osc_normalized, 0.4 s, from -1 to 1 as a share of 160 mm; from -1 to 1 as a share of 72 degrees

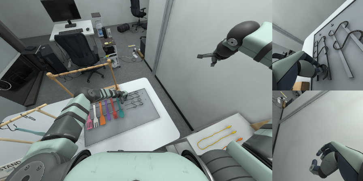R 563 -447 462, 2 -32 -95, 87 -46 17, 7, tips 15 25 90, 15 53 92, 6 36 62, -8 34 56. L 587 105 18, 0 0 -100, -77 63 0, 0, tips 12 -35 104, 14 -44 105, 5 -37 58, -9 -34 51. Base. Head 0 55. Camera 128 -1 807, 57 0 -82, 0 -100 0

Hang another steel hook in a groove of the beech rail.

[0.000, 0.000, 0.000, 0.000, 0.000, 0.000, 0.82, 0.000, 0.000, 0.000, 0.000, 0.000, 0.000, 0.000, 0.000, 0.000, 0.000, 0.000, 0.000, 0.001, 0.003, 0.053, 0.000, 0.000, 0.000, 1.00, 0.000, 0.000, 0.000, 0.000, 0.000, 0.000, 0.000, 0.000, 0.000, 0.000, 0.000, 0.000, 0.000, 0.000, 0.000, 0.000, 0.000]
